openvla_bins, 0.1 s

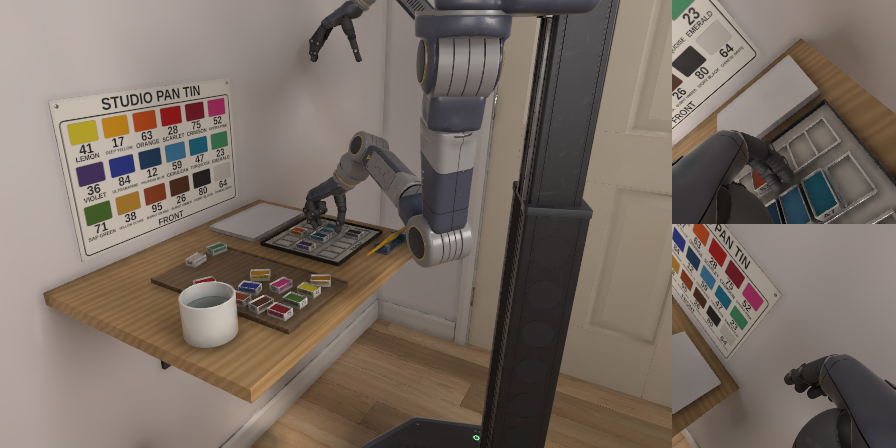R 0 -433 1303, 0 93 37, -98 -7 17, 96, tips 15 -12 123, 21 106 124, 4 106 125, -13 107 122, -28 104 102. L -22 2 1226, -2 92 38, 86 21 -47, 43, tips 14 -17 124, 24 -75 125, 6 -75 125, -10 -43 56, -22 -42 51. Base. Camera 495, 0 -93 -37

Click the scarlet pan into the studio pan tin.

128 128 128 128 128 128 255 128 128 128 128 128 128 128 128 128 128 128 128 128 128 128 125 123 123 128 124 126 114 128 128 128 128 128 128 128 127 128 128 130 130 128 129 130 128 128 128
